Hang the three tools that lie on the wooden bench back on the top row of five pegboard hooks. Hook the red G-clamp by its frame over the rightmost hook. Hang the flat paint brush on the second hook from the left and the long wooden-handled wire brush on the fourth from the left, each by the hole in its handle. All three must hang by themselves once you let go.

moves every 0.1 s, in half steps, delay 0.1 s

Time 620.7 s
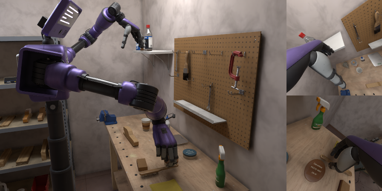C514 R538682550500600500529500404036t526551718i542613719m511613720r483571616l463568604e496556480 L479500722500600500416500445168t526518716i537318718m507317719r478316713l451319680e364478776

hold
hold
hold
hold
hold
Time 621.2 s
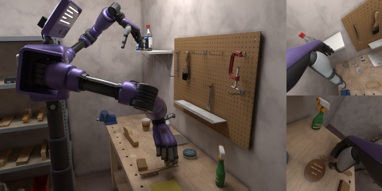C514 R538682550500600500529500404036t526551718i542613719m511613720r483571616l463568604e496556480 L479500722500600500416500445168t526518716i537318718m507317719r478316713l451319680e364478776

hold
hold
R498502500
R498506500
R498512500
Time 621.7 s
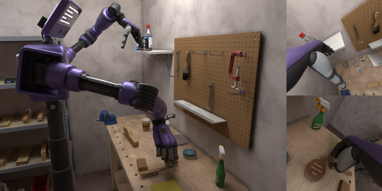C514 R538683550500600500529500404036t526551718i542613719m511613720r483571616l463568604e496557480 L479500722500600500416500445168t526518716i537318718m507317719r478316713l451319680e364478776

R500518500
R500522498
R498522498
R496518498500500498500e502512528
R496516500e502512528
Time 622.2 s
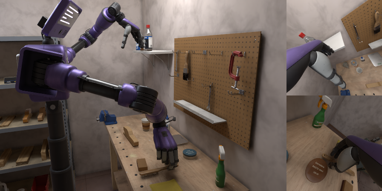C514 R538689550500600500529500404036t526551718i542613719m511613720r483571616l463568604e495559482 L479500722500600500416500445168t526518716i537318718m507317719r478316713l451319680e364478776

R498510500
R496506500
hold
hold
hold
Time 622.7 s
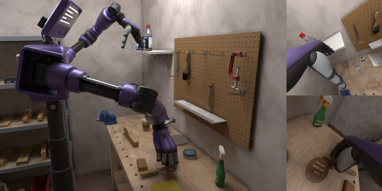C514 R538691550500600500529500404036t526551718i542613719m511613720r483571616l463568604e495560482 L479500722500600500416500445168t526518716i537318718m507317719r478316713l451319680e364478776

hold
hold
Rt500504500i500496500m500495500
Rt500505500m500494500
Ri500495500m500494500
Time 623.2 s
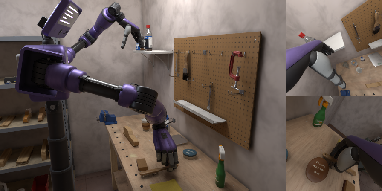C514 R538691550500600500529500404030t526554718i542610719m511609720r483571616l463568604e495560482 L479500722500600500416500445168t526518716i537318718m507317719r478316713l451319680e364478776

Rt500504500i500495500m500494500
Rt500504500i500495500m500494500
Rt500504500i500495500m500494500
Rt500504500i500495500m500494499
Rt500499500i500495500m500500499
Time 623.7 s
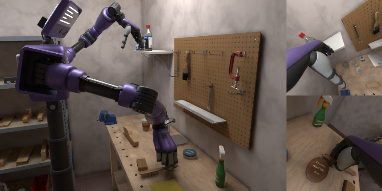C514 R538691550500600500529500404019t526558718i542604719m511602720r483571616l463568604e495560482 L479500722500600500416500445168t526518716i537318718m507317719r478316713l451319680e364478776

Ri500495500
Rt501518495i498493498m499490496r500500498l500500498
Rt504538487i497486494m499482493r500500495l500500495
Rt506551479i495480491m499477489l501501495
Ri496479491r500500495l501501496
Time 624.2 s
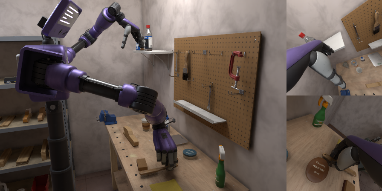C514 R538690550500600500529500404014t527560717i541601719m511600719r483571611l463569600e495560482 L479500722500600500416500445168t526518716i537318718m507317719r478316713l451319680e364478776

Rt505548480i496478491m498477489r499500495l501501496
Rr499501495l501501496
Rr500501495l501501496
Rr500501495l500501496
R498496500
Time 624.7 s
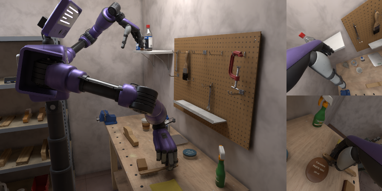C514 R538690550500600500529500404014t527560717i542601719m511600719r483571604l463571594e495560482 L479500722500600500416500445168t526518716i537318718m507317719r478316713l451319680e364478776

R498478500r499501495l500501496
R498454498500500498500
R502428498500498496500t505547480m498476488r500502497l500502497
R504412498498496496500e510458505
R510398499499494494500r500503499e510450501
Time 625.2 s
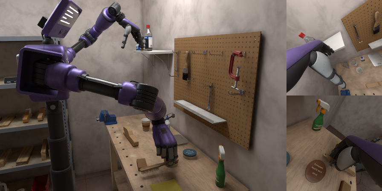C514 R539677550504600500531499405014t527560717i542601719m511600719r483573599l462573589e496553478 L479500722499600500416500446168t526518716i537318718m507317719r478316713l451319680e364478776

R516392497499494492500e508450499
R518392496499492490500e506452497
R522392496499490490500e505452494
R525392494499490490500e503452492
R529392493501490488500e501448490
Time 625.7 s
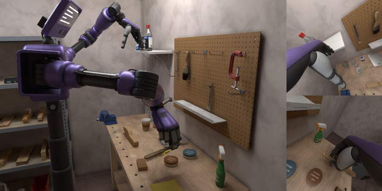C514 R546648550515599502539496408014t527560717i542601719m511600719r483575598l461573589e496537470 L479500722499600500416500446168t526518716i537318718m507317719r478316713l451319680e364478776

R531394493501490486500e499450488
R531396491503490486500e496456482
R531396491503490488500e494458481
R533394489503490488500e492458479
R531398489503490490500e491460483
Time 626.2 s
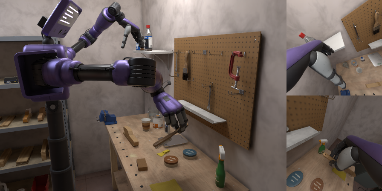C514 R556619548527596508549494413014t527560717i542601719m511600719r483575598l461573589e493523458 L479500722499600500416500446168t526518716i537318718m507317719r478316713l451319680e364478776

R531396491505490488500e490464481
R531394491505492490500e489464483
R529396491503494490500e493468491
R527394492503496492500e494466497
R524392496503496492500e497466508
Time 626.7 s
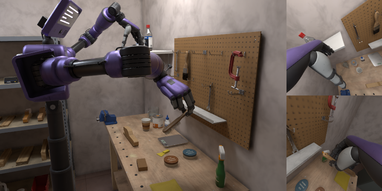C514 R565591546534593514555493417014t527560717i542601719m511600719r483575598l461573589e487511449 L479500722500600500416500446168t526518716i537318718m507317719r478316713l451319680e364478776

R524392498503498492500e499466512
R522392498501500494500e502466518
R518392500501502494500e505464529
R516390501501502494500e505462531
R514390503499502494500e507464535
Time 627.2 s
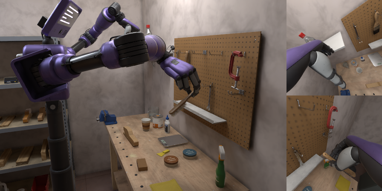C514 R572561546538591516555492417014t527560717i542601719m511600719r483575598l461573589e484499448 L479500722500600500416500445168t526518716i537318718m507317719r478316713l451319680e364478776

R514388503e508462543
R512390505498504496500e510460549
R509390507499504494500e510460551
R507390509497504494500e508460551
R505394508e505458553
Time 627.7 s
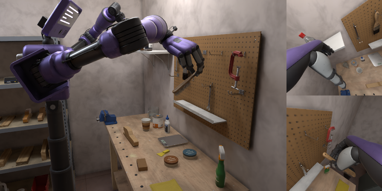C514 R577531547541590513552489415014t527560717i542601719m511600719r483575598l461573589e483486454 L479500722500600500416500445168t526518716i537318718m507317719r478316713l451319680e364478776

R505402507499502494500e496444548
R503412506t504546481m499475487r499501499e486430543
R502430502499500494500e485438537
R500446500501500494500e493464534
R498472500
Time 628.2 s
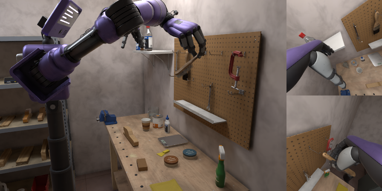C514 R578510549543589512551487415014t527560717i542600719m513600719r482575598l461573589e477470459 L479500723500600500416500445168t526518716i537318718m507317719r478316713l451319680e364478776

hold
hold
hold
hold
hold
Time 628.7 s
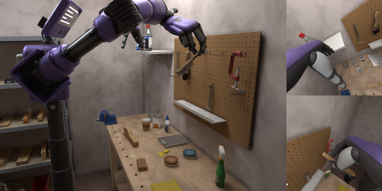C514 R579509549544589512551486415014t527560717i542600719m513600719r482575598l461573589e477469459 L479500722499600500416500445168t526518716i537318718m507317719r478316713l451319680e364478776

R494496499498500500500
R494496499
hold
hold
hold
hold
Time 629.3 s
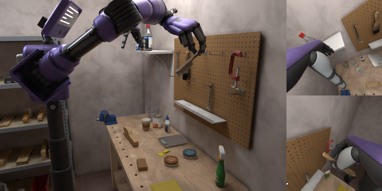C514 R579509549545589511551485415014t527560717i542600719m513600719r482575598l461573589e477469459 L479500722500600500416500445168t526518716i537318718m507317719r478316713l451319680e364478776

hold
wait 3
R504498504
R515502509
R525506512
R527510512t505546481i496479492m496474486
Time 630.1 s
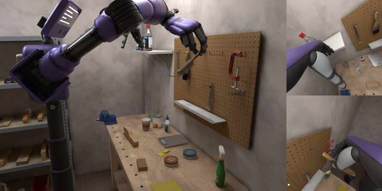C514 R582510551544589511551486415014t527560717i542600719m513600719r482575598l461573589e478470462 L479500722500600500416500445168t526518716i537318718m507317719r478316713l451319680e364478776

R518508506
R506506499
R501504492
R501506492
R503508494
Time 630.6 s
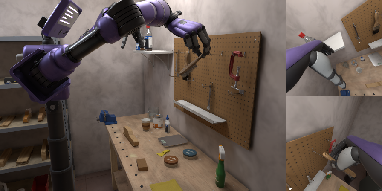C514 R586512551545589511551485415014t527560717i542601719m510600719r482575598l461573589e480472463 L479500722500600500416500445168t526518716i537318718m507317719r478316713l451319680e364478776

R503508494e514508523
R502508498
R500506500
R498508500
R498508500
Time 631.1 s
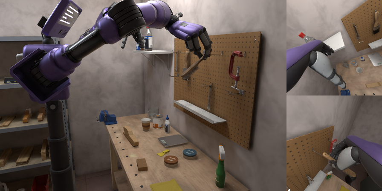C514 R587515551545589512551485415014t527560717i542601719m510600719r482575598l461573589e480472463 L479500722500600500416500445168t526518716i537318718m507317719r478316713l451319680e364478776

hold
R496502498
hold
hold
hold
R496502498
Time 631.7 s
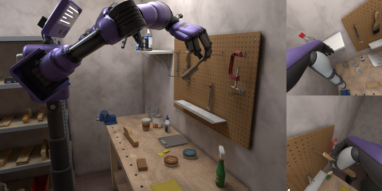C514 R588516551545589512551485415014t527560717i542601719m510600719r482575598l461573589e480473463 L479500723500600500416500445168t526518716i537318718m507317719r478316713l451319680e364478776

R498506498
R498510498t504546481
R498510498
R498510498502500498500
R498512498503500494500
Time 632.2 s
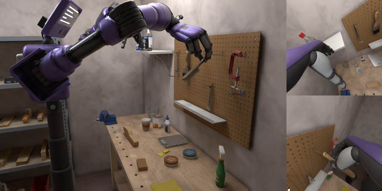C514 R588518551545588512551485415014t527560717i542601719m510600719r482575598l461573589e481474463 L479500723500600500416500445168t526518716i537318718m507317719r478316713l451319680e364478776

R498514498503500492500
R500516498503500490500
R500518498503500488500e513518513
R498518498503500488500
R498518498503500488500
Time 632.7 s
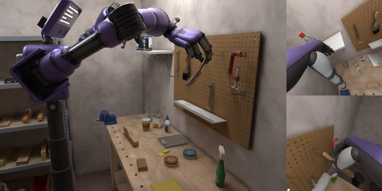C514 R590521552557580516549482415014t527560717i542601719m510600719r482575598l461573589e480477458 L479500723499600500416500446168t526518716i537318718m507317719r478316713l451319680e364478776

R500518498505502486500
R500520498505502486500
R500520498503500486500
R502520498503500486500t502546481
R502520498505502486500e517522514
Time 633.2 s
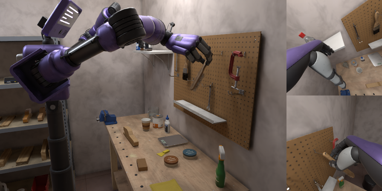C514 R592523552570568520546479414014t527560717i542601719m510600719r482575598l461573589e481482453 L479500723500600500416500446168t526518716i537318718m507317719r478316713l451319680e364478776

R502520498505502486500e519522518
R502520498503500486500e519524518
R504520498503500486500e519526518
R504518498505502488500e520526522
R504518498505502488500e522526526
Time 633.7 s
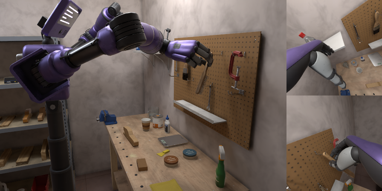C514 R594525553580555524542477412014t527560717i542601719m510600719r482575598l461573589e482487452 L479500722500600500416500445168t526518716i537318718m507317719r478316713l451319680e364478776

R506518499503500488500e520524524
R508518499503500488500
R508516499503502488500
R506516501505502488500
R508516503509502491500e526540528
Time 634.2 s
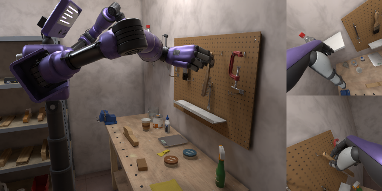C514 R596526554587541526538476411014t527560717i542601719m510600719r482575598l461573589e484491452 L479500722500600500416500445168t526518716i537318718m507317719r478316713l451319680e364478776

R508514505509504493500e528546529
R508514505509504493500e527546533
R508512505509502493500e525544532
R508512505509502493500e524542528
R510512503509502493500e522542526
